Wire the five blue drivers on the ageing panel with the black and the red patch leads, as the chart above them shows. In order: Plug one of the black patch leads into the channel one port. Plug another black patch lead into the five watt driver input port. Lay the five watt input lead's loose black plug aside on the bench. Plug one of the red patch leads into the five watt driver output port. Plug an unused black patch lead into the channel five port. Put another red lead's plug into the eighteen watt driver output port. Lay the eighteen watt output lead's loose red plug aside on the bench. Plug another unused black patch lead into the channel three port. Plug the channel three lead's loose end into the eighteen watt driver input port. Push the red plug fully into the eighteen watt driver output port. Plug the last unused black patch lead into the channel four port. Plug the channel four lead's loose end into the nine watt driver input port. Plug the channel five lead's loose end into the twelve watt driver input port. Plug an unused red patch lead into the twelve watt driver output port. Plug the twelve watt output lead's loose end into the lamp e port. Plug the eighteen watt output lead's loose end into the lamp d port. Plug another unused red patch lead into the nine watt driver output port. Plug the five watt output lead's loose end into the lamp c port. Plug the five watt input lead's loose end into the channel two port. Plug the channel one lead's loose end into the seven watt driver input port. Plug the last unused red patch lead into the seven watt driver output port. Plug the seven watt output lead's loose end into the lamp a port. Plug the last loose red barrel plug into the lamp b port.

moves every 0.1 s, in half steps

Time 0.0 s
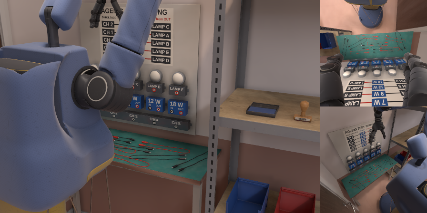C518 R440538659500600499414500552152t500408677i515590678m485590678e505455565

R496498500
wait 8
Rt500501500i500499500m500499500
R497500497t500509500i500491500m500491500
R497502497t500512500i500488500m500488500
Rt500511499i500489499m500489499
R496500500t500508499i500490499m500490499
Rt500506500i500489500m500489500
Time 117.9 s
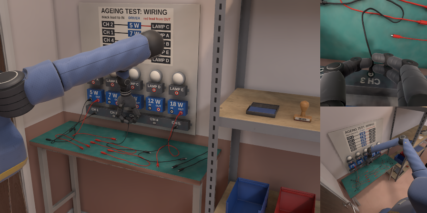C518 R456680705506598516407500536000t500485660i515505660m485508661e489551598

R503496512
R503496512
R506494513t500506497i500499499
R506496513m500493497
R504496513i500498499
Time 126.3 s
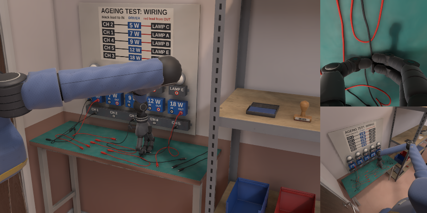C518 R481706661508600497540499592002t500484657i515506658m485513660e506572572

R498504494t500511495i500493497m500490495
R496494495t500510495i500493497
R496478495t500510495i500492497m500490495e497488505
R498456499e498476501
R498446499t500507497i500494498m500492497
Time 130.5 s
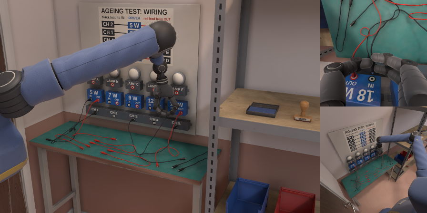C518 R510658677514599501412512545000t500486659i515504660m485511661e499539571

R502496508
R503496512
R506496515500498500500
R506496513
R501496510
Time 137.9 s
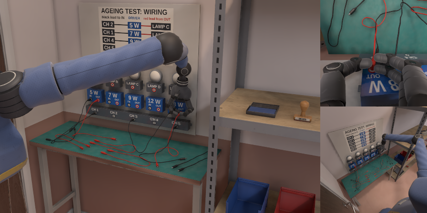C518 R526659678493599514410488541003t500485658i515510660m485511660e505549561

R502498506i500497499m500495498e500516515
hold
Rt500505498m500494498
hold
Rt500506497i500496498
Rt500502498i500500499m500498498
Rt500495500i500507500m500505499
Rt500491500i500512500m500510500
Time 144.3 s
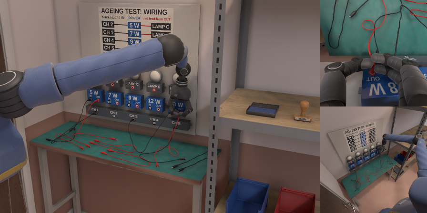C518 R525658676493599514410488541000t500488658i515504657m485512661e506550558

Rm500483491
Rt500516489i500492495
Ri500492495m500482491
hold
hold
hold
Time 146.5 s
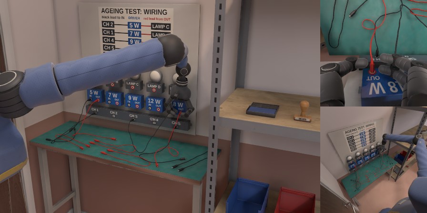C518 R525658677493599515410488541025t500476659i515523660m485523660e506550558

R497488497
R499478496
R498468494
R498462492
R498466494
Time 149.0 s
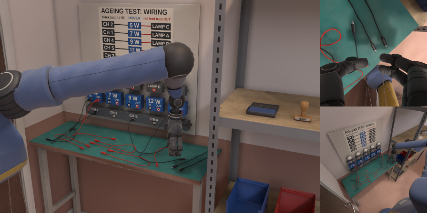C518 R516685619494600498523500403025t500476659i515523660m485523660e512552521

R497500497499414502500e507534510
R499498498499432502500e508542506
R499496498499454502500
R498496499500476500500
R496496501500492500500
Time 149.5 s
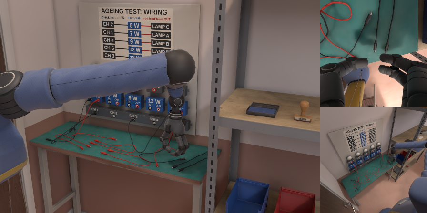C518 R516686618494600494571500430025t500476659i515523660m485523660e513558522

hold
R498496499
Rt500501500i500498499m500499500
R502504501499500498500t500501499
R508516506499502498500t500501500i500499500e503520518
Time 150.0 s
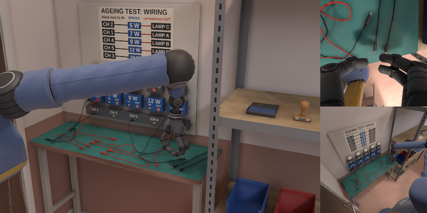C518 R516686618494600494571500430023t500476658i515522660m485522660e513558523

R516536512497504497500t500502499i500498499m500498499e506538527
R525554516496504495500t500505498i500495498m500495498
R526562518496504495500t500499500i500499500m500500501
R519556517497504497500t500502500i500498500m500498500
R511544509499502496500t500499501i500502501m500501501e502538529
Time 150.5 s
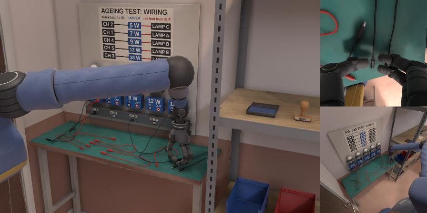C518 R523702623496599489568495427018t500479658i515519659m485520660e513566534

R501524504t500500501e504536505
R494510502t500499501
R488500510
R485498513
R489498512
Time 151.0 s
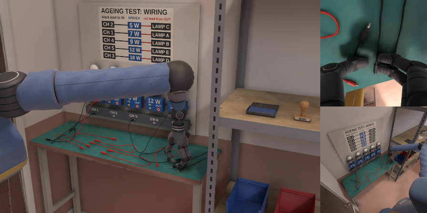C518 R521705625498599490568494427019t500478659i515520660m485520660e514570536

R493496504
R498496499
hold
hold
R498496499
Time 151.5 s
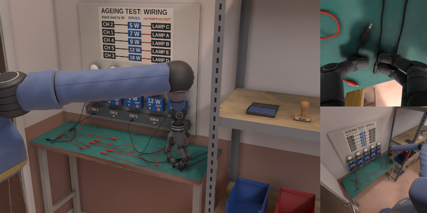C518 R521705625498599490568494427020t500478659i515520660m485521660e514570536

hold
hold
R499496496500504500500
R498496492501506502500
R499498488502508501500
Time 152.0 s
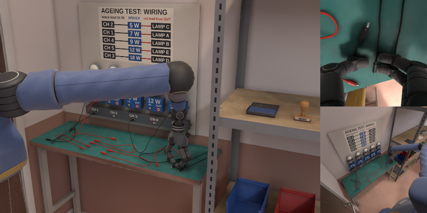C518 R521705624496599491566495425020t500478659i515520660m485521660e514570535

R500500485502510501500
R499502488502508501500
R496508495
R497508497
R497508497t500505500i500496500m500497501
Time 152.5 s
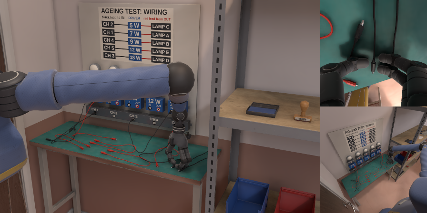C518 R521705623496600491563496422019t500478659i515520660m485519659e514571533

hold
Rt500505500i500496500
Rt500504500i500496500m500497501
Rt500503500i500496500
Rt500498500i500496501m500497502
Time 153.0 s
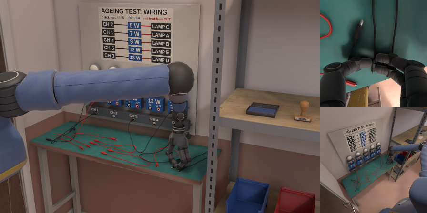C518 R521705623496599491563495422006t500485659i515514660m485514658e514571533

Ri500496501m500498502
Ri500496500m500503502
Ri500495500
Ri500495500
Ri500495500
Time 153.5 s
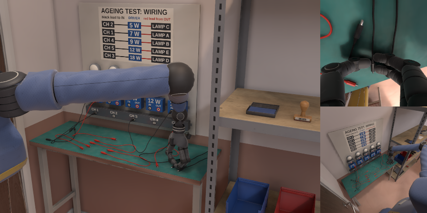C518 R521705623496600491563495422006t500482658i515507660m485514658e514571533

Ri500495500
Rt500502500i500501500m500502502
Rt500507497i500497498m500498500
Rt500511495i500494496m500494498
Rt500512493i500491495m500492497
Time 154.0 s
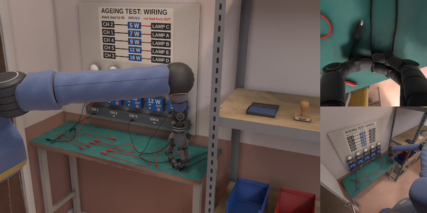C518 R521705623496599491563495422002t500485658i515506660m485513658e514571533

R497504497t500511494
R497494497
R497480497t500511494i500491495
R498458499i500490495m500492497
R496446499t500508496i500493497m500494498
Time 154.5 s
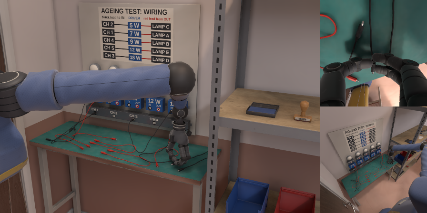C518 R521700622496600492563497422001t500486658i515506660m485513659e514570530

R496454499
R496470501i500492496
hold
hold
Rt500509495m500493497
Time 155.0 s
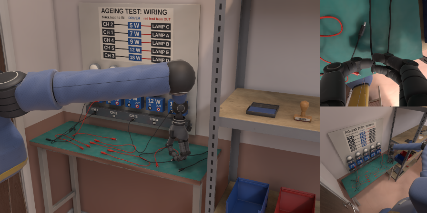C518 R521695622495600492563497422001t500486659i515505660m485513660e514568528

R498496499
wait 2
R498496499
R500490500
R503474503
R509450510500504500500e497482511
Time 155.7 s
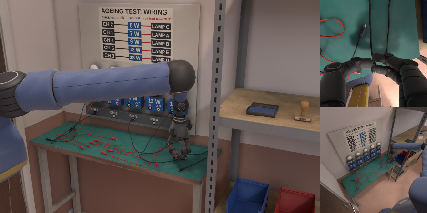C518 R522692623495600492562497422001t500486659i515505660m485513660e514567528

R517420516499514498500e496470507
R523396521499528496500i500492496e495468505
R525384522499552496500t500510494i500491495m500493496e494466510
R517388524498572494500t500511494i500490495m500492496e494466514
R502390537500582492500t500512493i500489494m500491495e491458526
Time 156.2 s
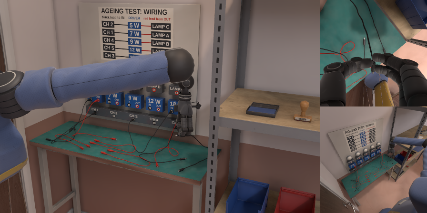C518 R528663630497600495521496402000t500486659i515505661m485513660e513558528

R483396549500584494500m500490495e486444537
R456416558501580496500t500513492e485448548
R437436564501576496500e487464549
R428458562501574496500e489478549
R424474561501572498500e490490553
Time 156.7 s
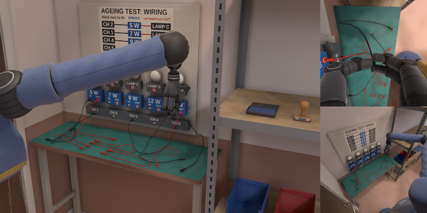C518 R516646645499600498454498411000t500486659i515505660m485513660e509545539

R421486558503572497500e491498550
R418486557503572497500e491498548
R416484557504574499500e490498551
R421488558504572501500e488500553
R423490557506572500500e487502556
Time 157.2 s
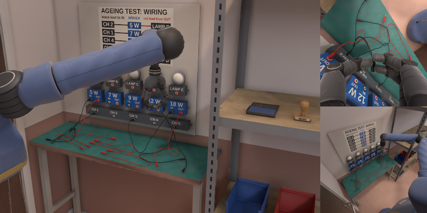C518 R493643664501600501405502468000t500486659i515505660m485513660e506543554

R425494557506572500500e480484555
R437514555506576500500e480490555
R455538552507582502500e488514551
R480566545507572502500e490520544
R503584539507558502500e493524540
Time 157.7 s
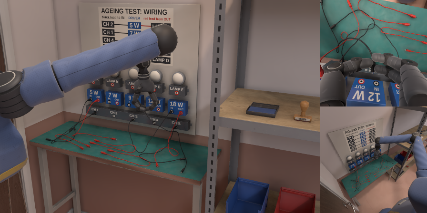C518 R481654678504600505407502537000t500486659i515505660m485513660e501542569

R513590532505536503500e499542534
R515588529502514501500e501552533
R512570521e501546527
R508544514e501530516
R502520506
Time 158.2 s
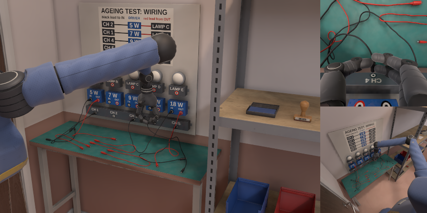C518 R484673685503600505412500547000t500486659i515504660m485512660e500551578

Rt500511493i500491495m500492496
Rt500510494i500492495
R499498498
Rm500493496
Ri500492496
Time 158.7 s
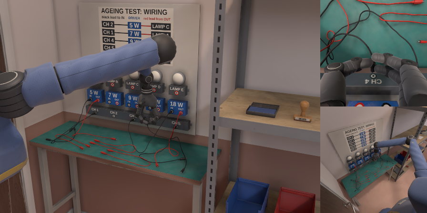C518 R484674685503600506412500547000t500486659i515504660m485512660e500552578

hold
hold
R500496500
hold
hold
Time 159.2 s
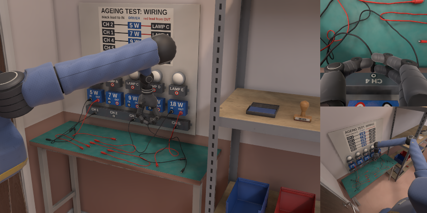C518 R485674685503600506412500547000t500486659i515504661m485512660e500552578

R497502503
R500506508
R504512515502500499500
R505516519
R505516519
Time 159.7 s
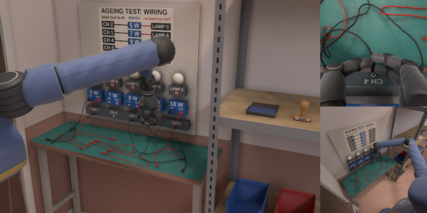C518 R486678689503600506412500547000t500486660i515504661m485512660e499554581

R503512518
R502506514
R501500510
R503496510
R503496510
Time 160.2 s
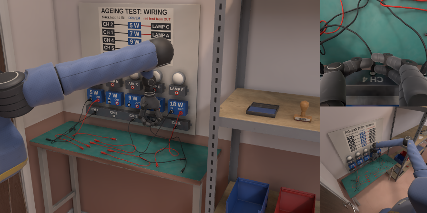C518 R487679692503600506412500547000t500486660i515504661m485512660e498556584

R503496512
R504496513t500512493i500491495m500491496
R504496513t500513492i500490494m500490495
R504494513t500514491
R504494513
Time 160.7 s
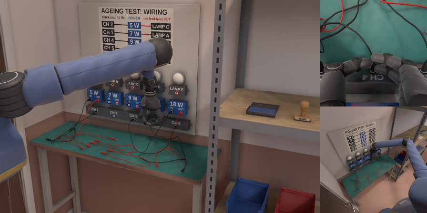C518 R489679694503600506412500547000t500486660i515504660m485513661e497557586

Ri500489494m500489494
hold
hold
hold
R499496504t500512492i500492495m500491495
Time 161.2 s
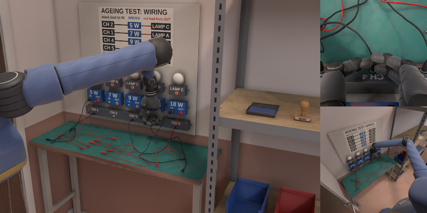C518 R489679694503600506412500547000t500486660i515504660m485513660e497557586

R499496502t500504495i500503497m500498497
R498496501t500494499i500512499m500507499
Rt500490501i500512499m500510500
R496494501t500488502i500516501m500511501
R496490499t500494500i500514502m500509501
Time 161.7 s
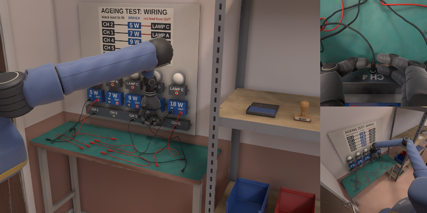C518 R489680694503600506412500547022t500476660i515519659m485521660e497557586

R494480493i500507501e499490498
R489470484t500501499
R481470462500498500500i500499500m500501500
R472476437500490500500m500498500
R464480417498470499500m500497500e523488441
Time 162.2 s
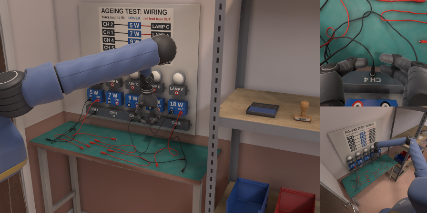C518 R485674687503600507410500544026t500476659i515523660m485525660e500553578

R461488399495448497500e523482433
R482496393493428498500e523484427
R510504395491414498500e524492423
R536510409492414500500e523504427
R552516419492418500500e520506432
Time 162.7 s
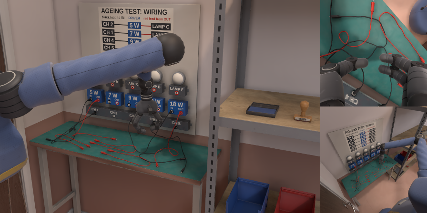C518 R486674657502600504405503470024t500476659i515523660m485523660e507549556

R557516423494420500500e516502433
R556514426496424499500e514506434
R555512424496424499500e513508436
R553514424496424499500e510510441
R556514426496422501500e508510441
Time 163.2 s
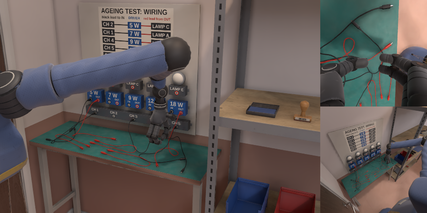C518 R502680636500600500451500413024t500476659i515523660m485523660e510550537

R556516426496424501500e507512444
R554514426496426501500
R554514426496424501500
R553512429496424501500e503512453
R549512432497424503500e502510456
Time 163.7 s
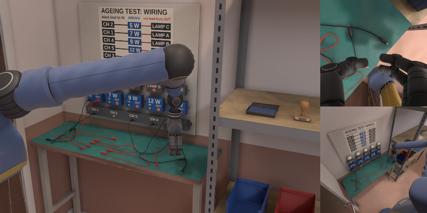C518 R518684615498600497522497403024t500476659i515523660m485523660e512553520

R539510447499422502500e500504471
R528508461499418504500e500506485
R515500479497416505500e505524495
R504498493497420505500e509548495
R499498498499438502500e508544498
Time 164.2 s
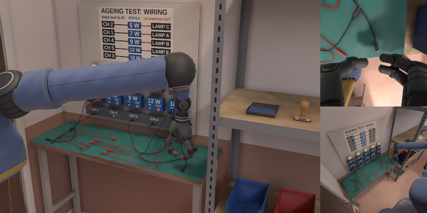C518 R524686608496600493584499445024t500476659i515523660m485523660e513559513

R498498499499462502500
R498494499501480502500
hold
hold
hold
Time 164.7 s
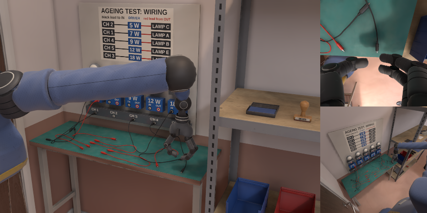C518 R524686608496600493590500457024t500476659i515523660m485523660e513561513

R501510504t500502500i500498500m500498500
R507524509498496501500t500502499i500498499m500498499
R515542515498492499500t500502500i500498500m500498500
R520556519499492498500t500502499i500497499m500497499
R519560515500494500500t500499500i500500501m500500501e505538534
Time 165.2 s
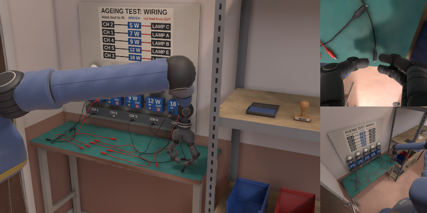C518 R528697611496600491592500461019t500479658i515520660m485520660e513563521

R513552509502494499500t500499500e505542524
R507540502i500501500m500501500e503532512
R501524502e502526508
R498514499e502524506
R498510499t500501500e502522499
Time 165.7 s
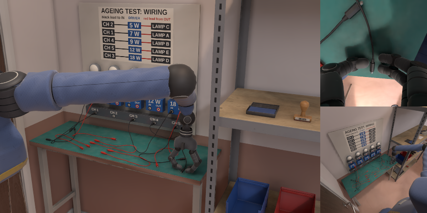C518 R530706613497600491593500463020t500478658i515520658m485521660e514570524

Ri500501502e501518504
Rt500504501i500498502m500496500
Rm500495500
Rt500504501i500498502
Ri500497502m500495500
